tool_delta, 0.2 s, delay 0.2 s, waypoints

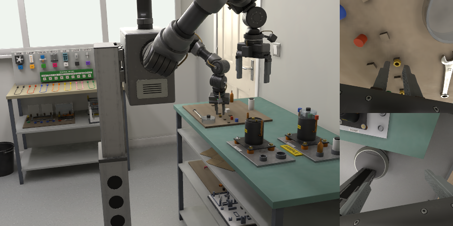R 285 274 1376, 0 100 0, 64 0 -77, 110. L 268 625 2151, 10 94 33, -96 0 28, 26. Base. Camera 666, -1 28 96, 100 3 0

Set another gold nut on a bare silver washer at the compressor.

R499500500500500501500 L501500506499500499500 B500500500
